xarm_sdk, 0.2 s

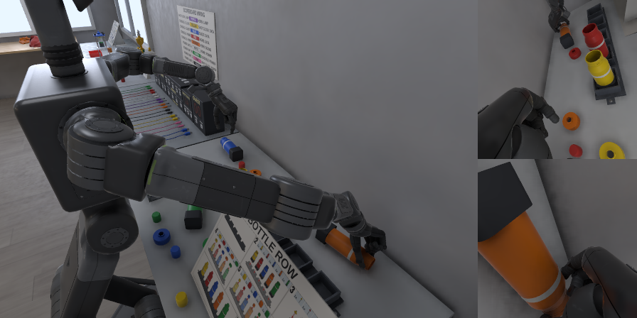R 598 -398 32, -7 -52 -85, 96 19 -20, 28, tips 15 16 124, 15 75 125, 6 44 74, -10 40 66, -22 40 59. L 450 239 220, -3 -1 -100, -45 89 1, 34, tips 15 -13 124, 15 -80 126, 6 -43 74, -10 -41 66, -21 -39 60. Base. Camera 33 -664 732, 39 73 -56, 88 -48 -1
right.set_servo_cartesian([597.8, -397.6, 32.1, -166.9, 29.2, 107.8])
right.set_gripper_position(251)
right.move_thumb(15.2, 16.1, 124.2)
right.move_index(15.3, 75.0, 125.2)
right.move_middle(6.3, 43.8, 73.8)
right.move_ring(-10.3, 40.0, 66.0)
right.move_little(-21.5, 39.5, 59.3)
left.set_servo_cartesian([450.0, 238.6, 219.6, 179.6, -2.0, -153.0])
left.set_gripper_position(302)
left.move_thumb(14.6, -12.5, 124.3)
left.move_index(14.7, -80.2, 125.6)
left.move_middle(6.5, -43.1, 73.9)
left.move_ring(-9.7, -40.7, 66.2)
left.move_little(-21.5, -39.0, 59.7)
base.move(0.0, 0.0, 0.0)

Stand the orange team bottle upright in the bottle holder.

right.set_servo_cartesian([597.8, -397.4, 31.0, -167.0, 29.3, 107.8])
right.set_gripper_position(222)
right.move_thumb(15.2, 19.2, 124.2)
right.move_index(15.3, 71.4, 125.2)
right.move_ring(-10.4, 40.1, 65.9)
right.move_little(-21.3, 39.6, 59.3)
left.set_gripper_position(303)
left.move_thumb(14.8, -12.4, 125.0)
left.move_index(14.7, -80.4, 125.6)
left.move_middle(6.5, -44.0, 73.3)
left.move_ring(-9.8, -40.8, 66.4)
left.move_little(-20.6, -39.2, 59.4)
base.move(0.1, 0.0, 0.0)
